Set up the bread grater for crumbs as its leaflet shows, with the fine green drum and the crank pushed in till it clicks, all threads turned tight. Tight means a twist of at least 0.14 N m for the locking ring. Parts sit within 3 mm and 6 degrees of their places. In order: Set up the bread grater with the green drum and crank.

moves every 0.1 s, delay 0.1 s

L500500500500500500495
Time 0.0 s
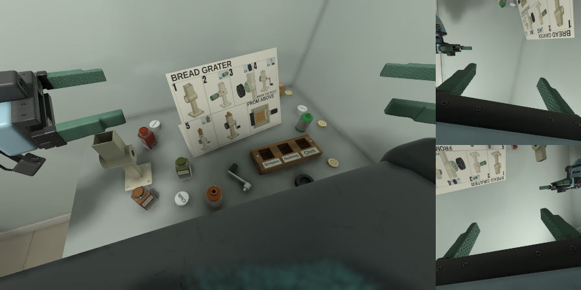C553 R560537306413516547451495413110e614603262 L453541306581516557443495582110e371585233

R499498499497498503500 L506499503498499502500
R498495499493494507495 L515498507496498504492
R496491498488490513500 L527497512493497507500
R495488497484487518497 L537497517490496510490
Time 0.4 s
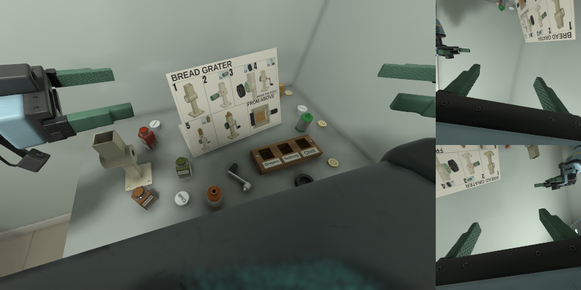C553 R559535306410513541458485411105e614603263 L457541308579521558442496581097e372583237

R495485497481485520500 L543498519488495512500
R495484497479484521497 L545502519487494513491
R494483497478484522500 L545507519487494513500
R494482498478483521496 L545513519487493513500
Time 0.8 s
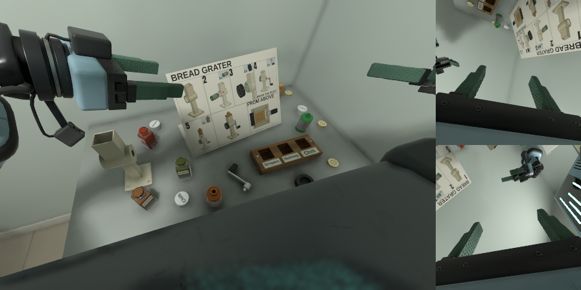C553 R557529304402493517489449415099e612603264 L476541317569545557436500577078e382569262

R493482499477483520500 L544520519488493512500
R493482501476482520497 L543526518489494512496
R492481502475482519500 L540530516490494511500
R492481504474481517497 L536531515491494510500
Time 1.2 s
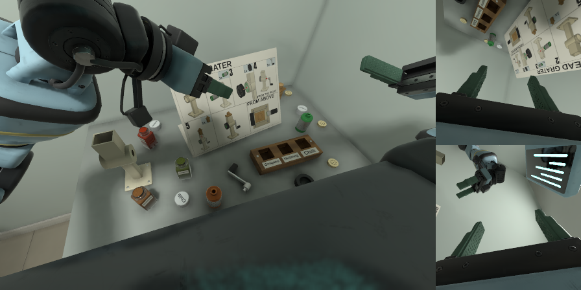C553 R554521304406466498529424441092e609606266 L495550325553566553429501570074e402557279

R492481505474481517500 L529528512493496508500
R492482506475482516500 L521521508495497506500
R493485504479485513500 L512512504497498503500
R495489503484489510500
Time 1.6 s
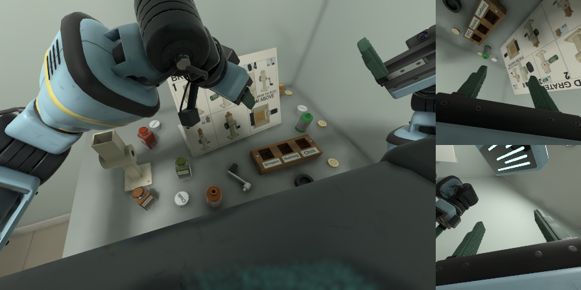C553 R550512306419442491558420485089e606607268 L506561330542577549425499566074e417554285

R497494502491493506500 L500501500
hold
hold
hold
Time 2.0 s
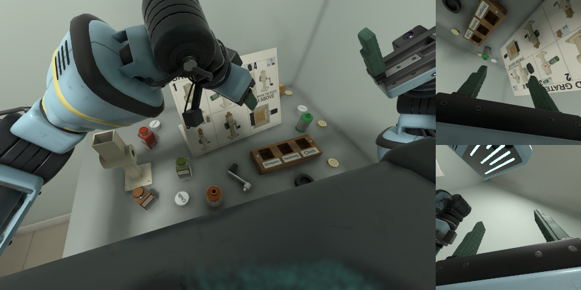C553 R549510307424435491565424500089e604608269 L507561330542577548424500566074e418554286

R500500500
L500500500 B498499495
B492495482
B484491464
B477487450
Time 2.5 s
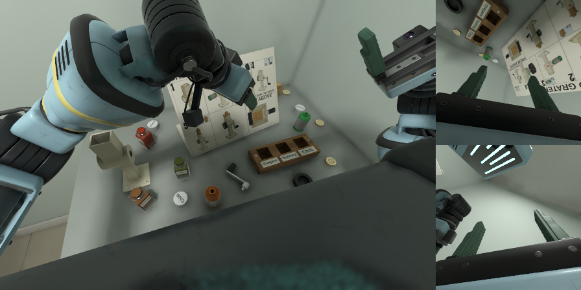C553 R549510307424436491564424500089e605608268 L507562330542577548425500566074e419554285

B473485440
B471484436
B473485439
B476487447
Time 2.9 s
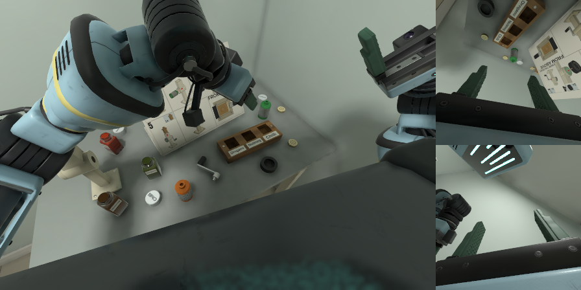C553 R549510307424436491565424500089e604608269 L507561330542577548425500566074e418555286

B482490460
B490494476
hold
R497500503499500500500
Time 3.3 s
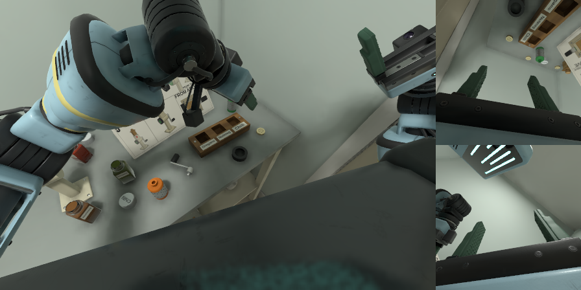C553 R549510307424436491565424499089e604608270 L507561330541577549424499565074e417555287

hold
hold
hold
hold
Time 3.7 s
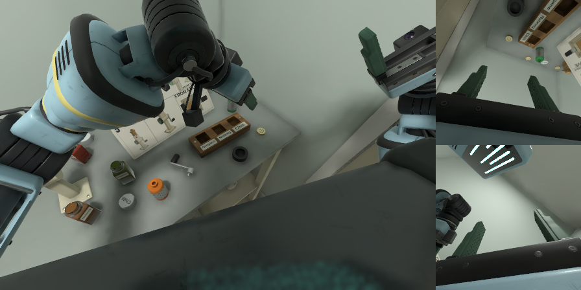C553 R549510307424436492565424500089e605608268 L507561330542577548424500566074e418555286

R499500501
hold
hold
hold
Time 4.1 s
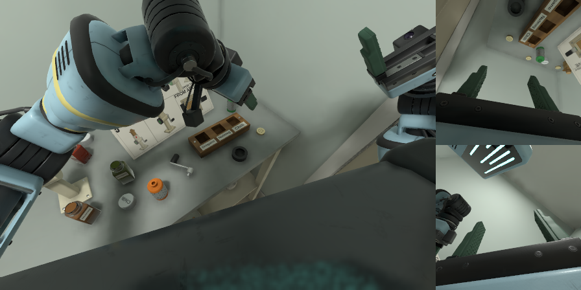C553 R549510307424435492565424500089e605608268 L507561330542577548424500566074e418555286

R499499505493495503497 L501514500
R498497512486489507494 L502530501
R498496518478483510500 L502547502
R498495522473479512496 L503557502
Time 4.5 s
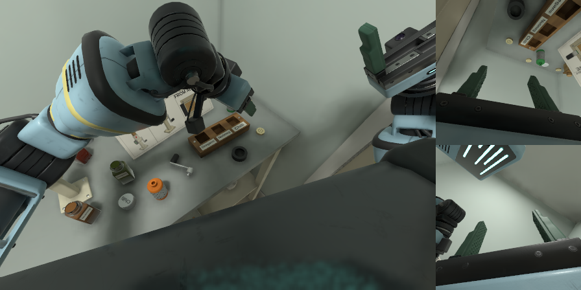C553 R549509310428431493568428513083e604608269 L507568330542577548424500566074e418558285

R497496525470477514500 L504563501
R497496527469476515496 L504564501
R497500530469476514500 L504563501
R496504533470477514497 L504559501500499500500
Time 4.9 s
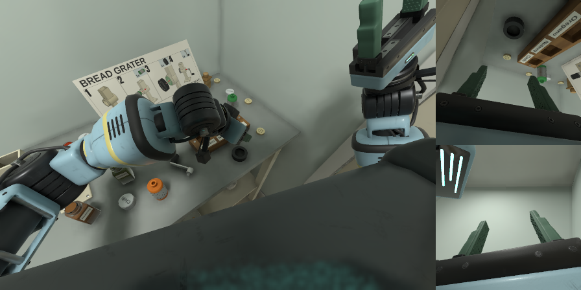C553 R548507320444417504566459563075e600610271 L509595331542577548425500566074e416574280

R495508536470478514500 L503546501
R494512540470479514497 L502532501
R494516542470479513500 L501516500
R493520544471480513496
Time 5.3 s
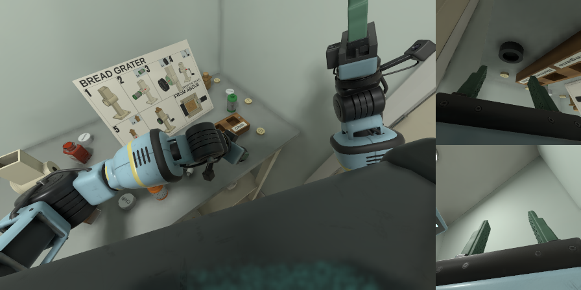C553 R545511336457414527541508591069e595612273 L510616331541577549424499565074e418584275

R493524545471481513500
R492526544471481513497
R491529543471482513500 L500500501
R490531541471484513500
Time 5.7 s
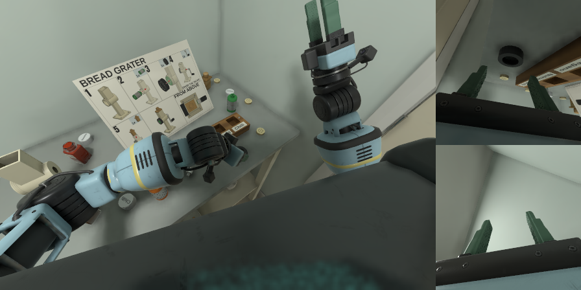C553 R542521356461424551507553584062e592612276 L510617331541577549424499565074e418585275

R489534539471485513500 L500500500
R488537537472485513500
R488540535471486513500
R488541533471488512497e492500507
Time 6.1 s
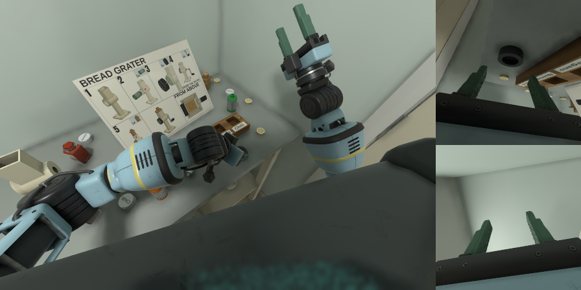C553 R537536374459443571476582552062e588612279 L510617331541577549424499565074e418585275

R486543530471489512500e492499508
R486545528470489512500e490499508
R487546525470490512500e488500507
R488547521470492512500e488500507
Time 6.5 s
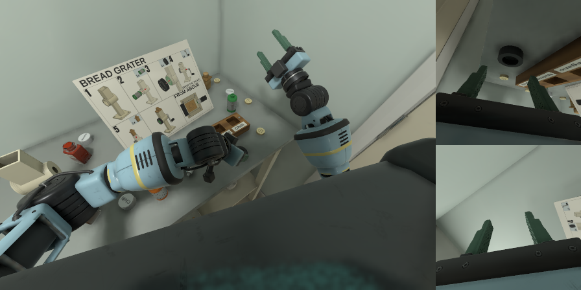C553 R531555387453470583454589505059e584612283 L510617331541577549424499565074e418585275

R488549517469493512500
R489549514469494511500
R491550511469495511500
R493549507468497510500
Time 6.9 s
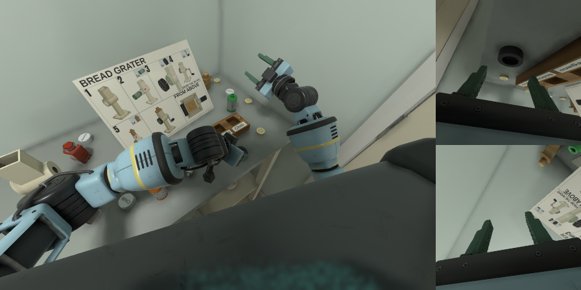C553 R525576395445501584441571461059e578612285 L510617331541577549424499565074e418585275

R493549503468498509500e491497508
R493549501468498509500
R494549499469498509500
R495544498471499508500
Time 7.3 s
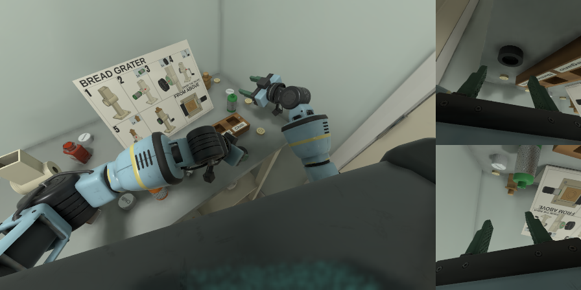C553 R522598397439531573435534432059e573611289 L510617331541577549424499565074e418585275

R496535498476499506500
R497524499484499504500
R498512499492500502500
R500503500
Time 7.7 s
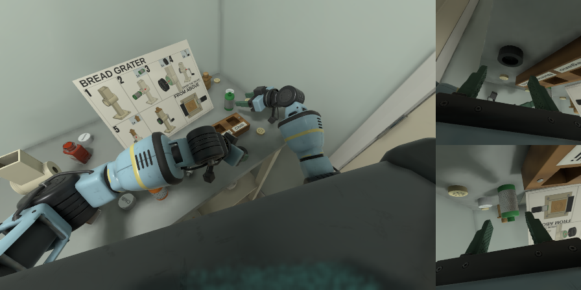C553 R520614396434549557435502424059e570609293 L510617331541577549424499565074e418585275

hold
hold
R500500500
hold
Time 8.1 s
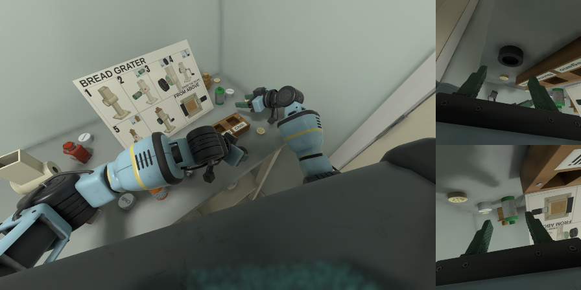C553 R520614396434550557435500424059e570609293 L510617331541577549424499565074e418585275

R498500501 L500502501
R490500508500501500500 L503510505
R481500516500503499500 L507520510
R474500522500505499500 L509525514499500500500
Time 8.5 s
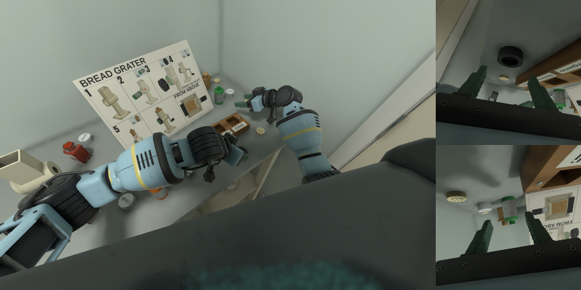C553 R518614398434550557434500425059e568608294 L511619332541577549424499565074e418585275

R471500524500506500500 L510526514
R474499522500505500500 L510522512
R481499517500504500500 L508517510
R490499509 L505509505
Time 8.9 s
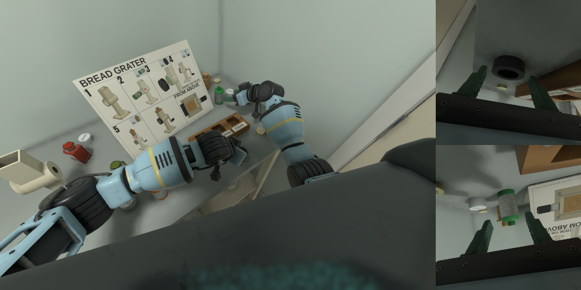C553 R506615407439550561429500430059e558603301 L515630338541578548424500565074e425588275

L502503501
R500499500
R500500500 L500500500500500499474
hold
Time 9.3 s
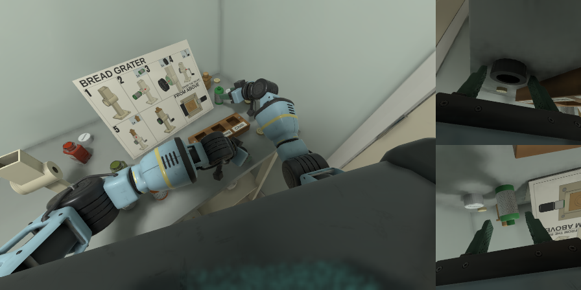C553 R504614410440550563428500431059e555602302 L516632340541578548424500565074e427589275

hold
hold
hold
hold
R497509504
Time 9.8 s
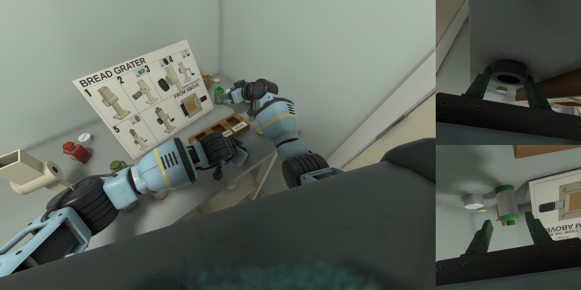C553 R504614410440550563428500431059e555602302 L516632340542577548424501565059e427589275

R493519509
R490523512
R488520513
R487517514
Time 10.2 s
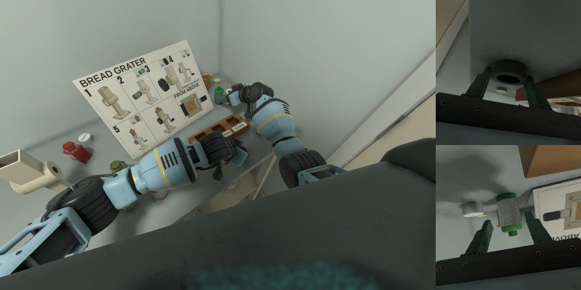C553 R501621413440550562428500431059e552599304 L516632340542577548424501565059e427589275

R487514515
R488511514
R490510511
R494506506
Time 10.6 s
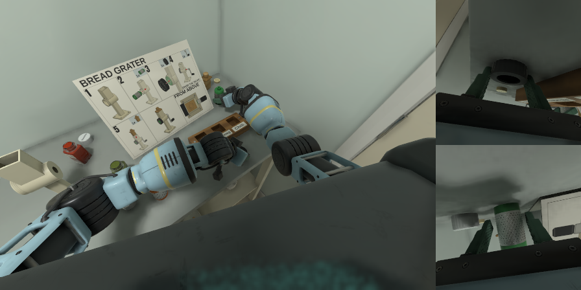C553 R495627420440550562428500431059e545589311 L516632340542577548424501565059e427589275

hold
hold
R500499500500501499475
hold
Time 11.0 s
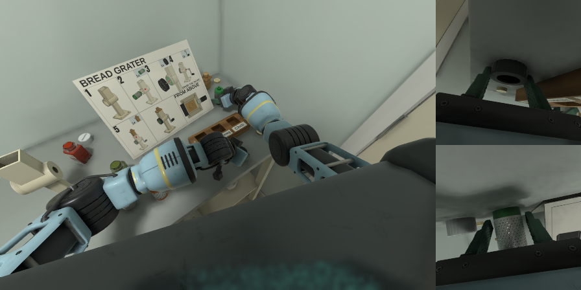C553 R493629421440550563428500431059e543585313 L516632340542577548424501565059e427589275

R500500500500500500500
hold
hold
hold
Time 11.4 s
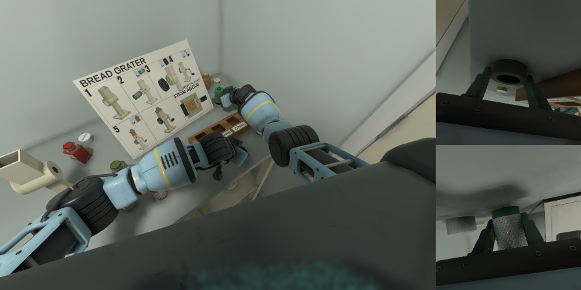C553 R493629421440550563427500431044e543585313 L516632340542577548424501565059e427589275

R500488500 L500486500
R500473500501499499500 L499471500
R499461499505496494500 L491460500497496497500
R498458496510491487500e511505499 L480456499494491493500
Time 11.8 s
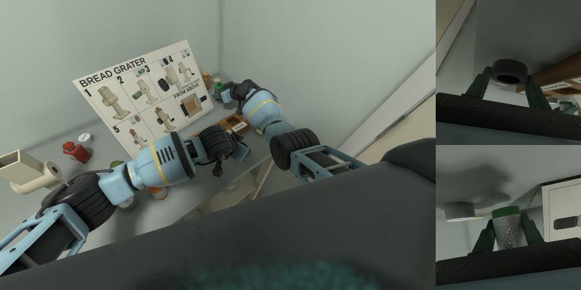C553 R493621421441550563428503430044e544587312 L516624340542577548424501564059e426587276

R496463494517485479500e514503500 L467458499490485488500e470492498
R495469492522481473500e514501501 L457462500487481484500e464496492
R494472491524479470500 L453463500486479482500
R493473490525478469500 L452464499485479482500
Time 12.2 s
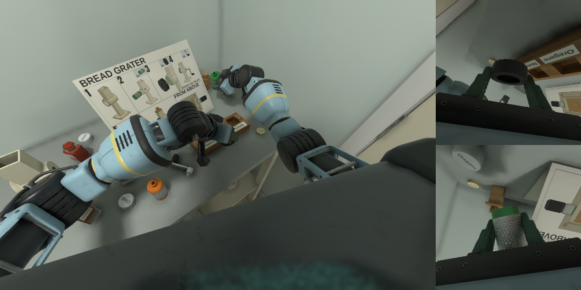C553 R492605418444552564454545423044e550589312 L500605339546576547413527542059e414583275

R493474488525478469500 L452465499484479482500
R492474486525479469500 L452465500484479482500
R491475484524479469500 L452465500483478482500
R490477483524479469500e518491505 L452466500482478482500
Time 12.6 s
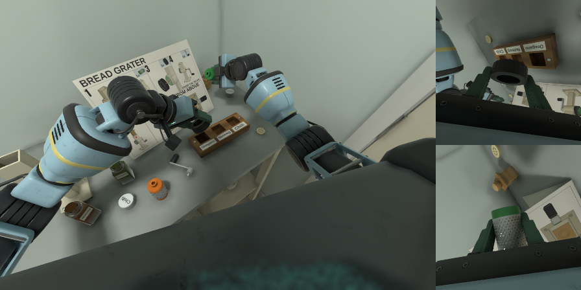C553 R488594412448553567509582443044e556588313 L479589339552573545417556504059e400583269

R489478481525478469500e519490506 L451467500482479482500
R489480479524478469500e517490505 L451468500481479482500
R488481477524479470500e516489505 L451470501481479482500
R487481475525479470500 L451470501480479482500
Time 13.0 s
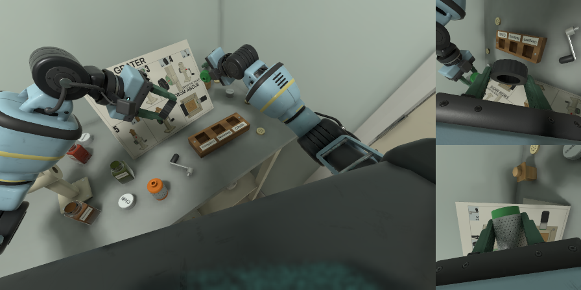C553 R484585403450551570561578487044e564584315 L457574338557570544442572462059e390580263

R486484472525479470500 L451472500479479482500
R486485470525480470500 L450472501479479482500
R486487468525480471500 L449474501478480482500
R485489467525480471500e513484505 L449476501477480482500
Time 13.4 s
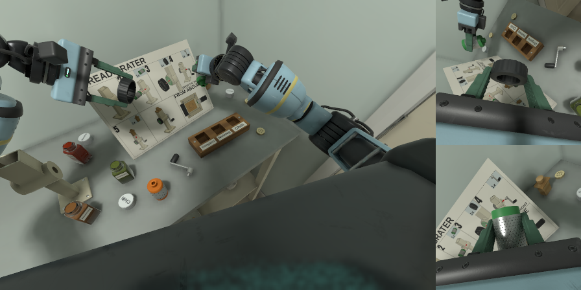C553 R478578390449545573585539535044e570579317 L435562338563566542480565427059e383575259

R486490465525480471500 L451479502477480482500
R486491462526481472500 L454481502479481483500
R486494460526481473500 L463485501483485487500
R487495459526481473500 L475490500488489491500
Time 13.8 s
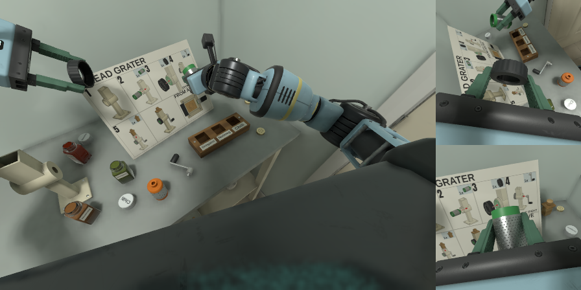C553 R472574373445538574574482564044e575573319 L414553338568561540519538409059e377568257

R488496458526482474500e505484504 L488495501494494496500
R489499456526482475500e503484504
R490501454527482476500e502487503 L500500500
R490502453527482476500
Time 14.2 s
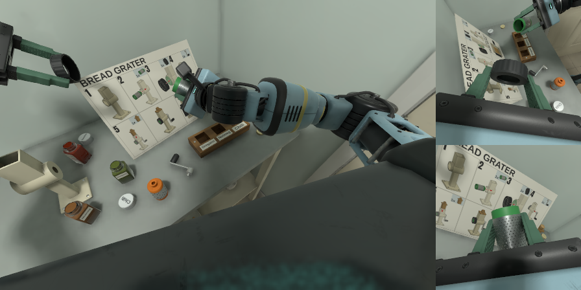C553 R467573354437530572538432562044e577567320 L409551338569561540528529408059e376565256

R491502453526484478500
R492503456524485480500
R494503465519488484500
R496503476513492489500
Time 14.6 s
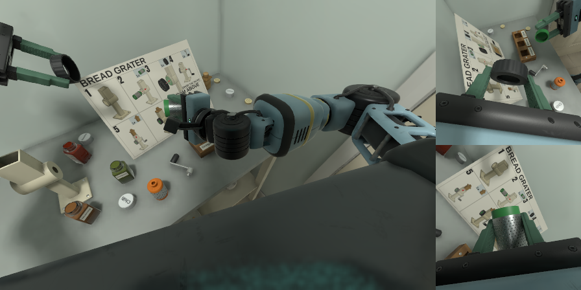C553 R464574334429524566500406535044e576563322 L409551338569561540528529408059e376566256

R498502488506496495500e498494502
hold
hold
R500500500500500500500
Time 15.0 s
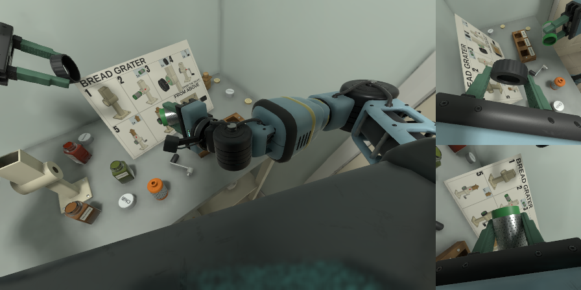C553 R463574330427524564492404526044e575561323 L409551338569561540528529408059e376566256

hold
R500500500 B499503503
B498508508
B497514514
L498500499500500499500 B495519520
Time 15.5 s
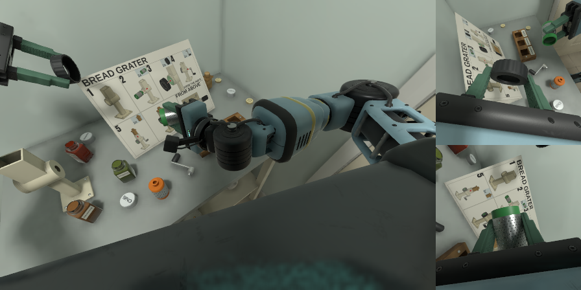C553 R463574330427523564492404526044e574561322 L409551338569561540528529408059e375566256

L498500499 B493523525
B492527529
B491531532
B491533534
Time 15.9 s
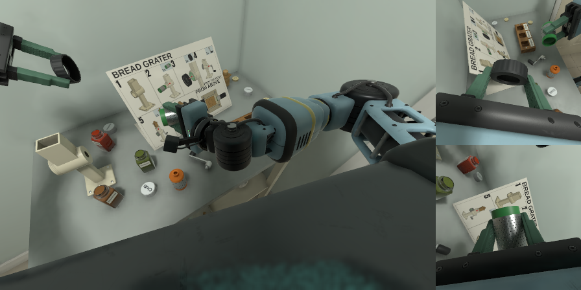C553 R463574330427524564492404526044e574561323 L409551338569560540528529408059e375566256

B490534536
B490535537
B490535537
B490534535
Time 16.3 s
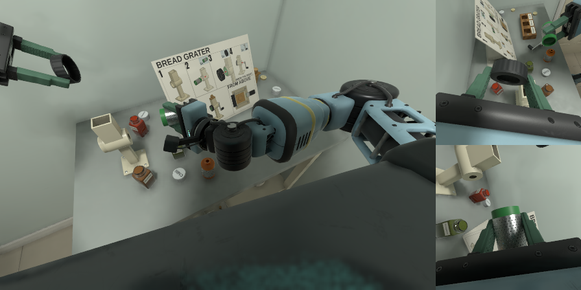C553 R463574330427524564492404526044e575561323 L410551338569560540528529408059e376566256

B490531533
B491529531
B493525527
B495521522
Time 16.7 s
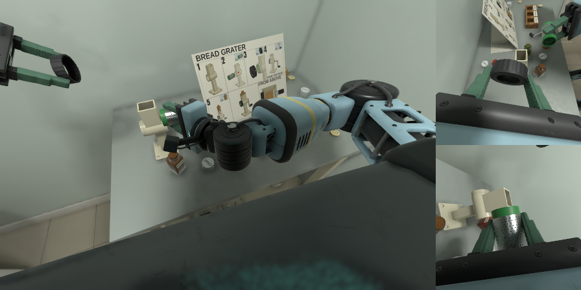C553 R463574330427524565492404526044e575561323 L410551338569560540528529408059e376566257

B496516517
B497511512
B498506506
hold
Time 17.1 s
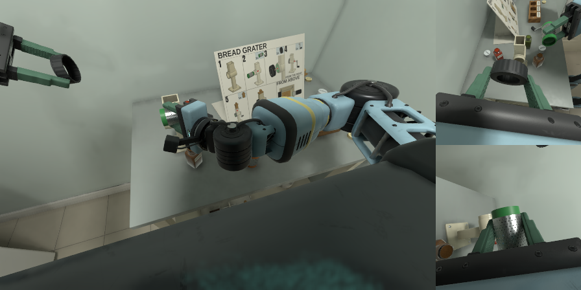C553 R463574330427524565492404526044e575561323 L410551338569560540528529408059e376566257

hold
hold
hold
hold
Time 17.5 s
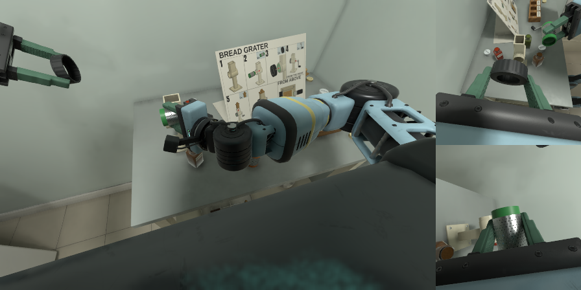C553 R463574330427524564492404526044e575561323 L409551338569560540528529408059e376566256

R488507499
R474517498
R460526497
R451531497e452520497
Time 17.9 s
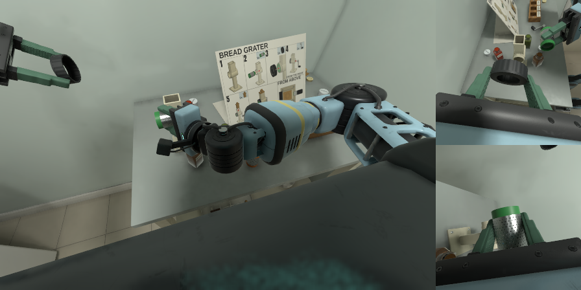C553 R457578330427524564492404526044e569564323 L409551338569560540528529408059e376566256

R448533497e450519494
R451531501500499500500e455518491
R463527515e470512493
R476521528
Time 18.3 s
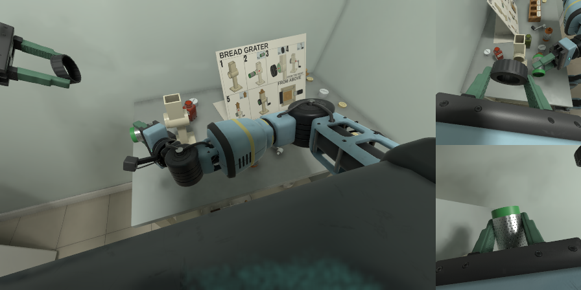C553 R436592329427524564492404526044e548573320 L410551338569560540528529408059e376566256

R487514532
R494509528
R499504516
R501501505500500499500
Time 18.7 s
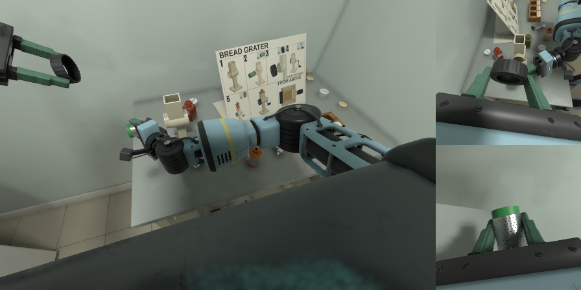C553 R428599341427524564492404526044e543574319 L410551338569560540528529408059e376566256

hold
hold
R508504508
R517507514500500501500
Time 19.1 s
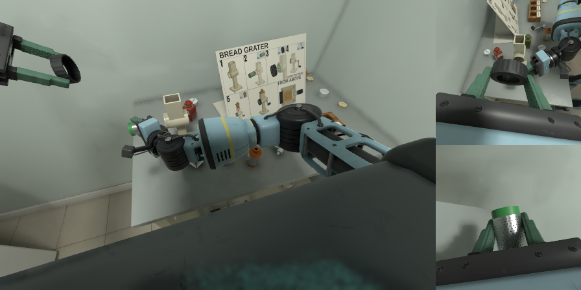C553 R428599342427524564491404526044e544574319 L410551338569560540528529408059e376566256

R521506514e520500503
R518502509
R510500505
hold
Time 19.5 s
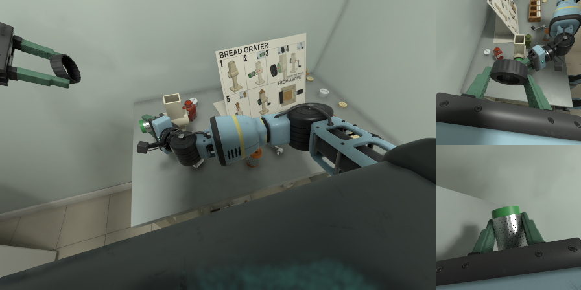C553 R436601347427523564492404526044e551574320 L410551338569560540528529408059e376566256

R500501500500501500500
hold
hold
R500499499499500500500
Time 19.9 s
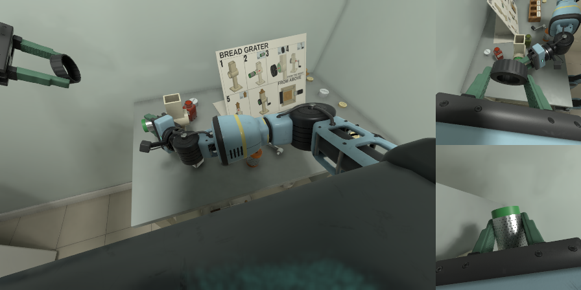C553 R437601348427523565492404526044e552574320 L410551338569560540528529408059e376566256

R500499500498500500500
R505499502
R512499504
R516500504
